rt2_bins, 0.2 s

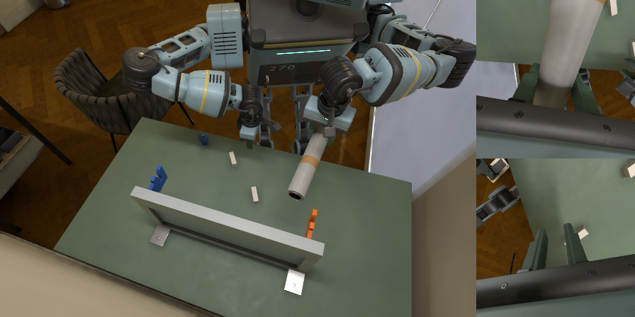R 350 -181 103, -1 0 -100, 95 -31 -1, 25. L 476 1 278, 0 1 -100, -50 -87 -1, 43. Base. Camera 907 -218 883, -53 -1 -85, 5 100 -5

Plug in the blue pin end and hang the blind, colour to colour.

0 128 128 128 128 128 128 197 128 128 128 128 128 128 177 129 126 124
